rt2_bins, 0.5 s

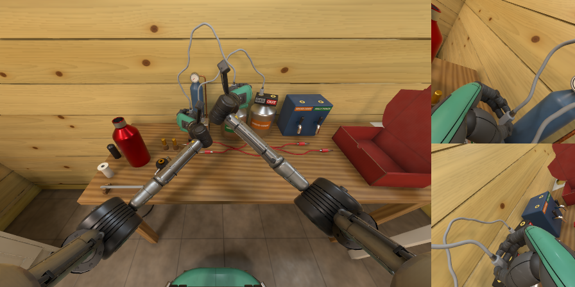R 683 -72 292, 95 23 -23, 24 -97 2, 13, tips 14 34 124, 23 61 125, 5 61 125, -10 43 56, -22 42 51. L 710 115 166, 96 -16 -25, -16 -99 -1, 13, tips 16 -34 124, 24 -62 125, 6 -61 124, -10 -43 56, -22 -42 51. Base. Head 0 38. Camera 130 0 524, 72 0 -69, 0 -100 0

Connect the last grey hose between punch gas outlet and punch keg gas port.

0 128 128 128 128 128 128 255 128 128 128 128 128 128 128 128 128 128 128 128 128 128 128 128 127 125 130 128 126 255 128 128 128 128 128 128 128 128 128 128 128 128 128 128 128 128 128 128 128 128
